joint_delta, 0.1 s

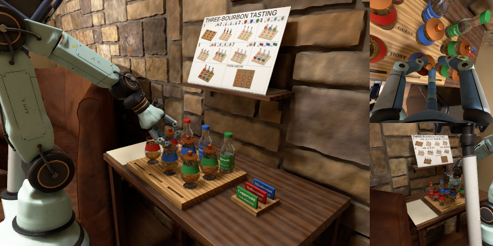R joints -2 -24 138 -38 28 127, 351 -61 159, 52 -27 -81, -16 -96 22, 22, tips 0 -17 147, 20 12 146, -13 9 147. Torso joints 157. Base. Camera -148 -772 486, 60 75 -29, 78 -63 -1

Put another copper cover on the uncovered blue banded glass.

R500501501498499503506t500496500i504502500m497502500
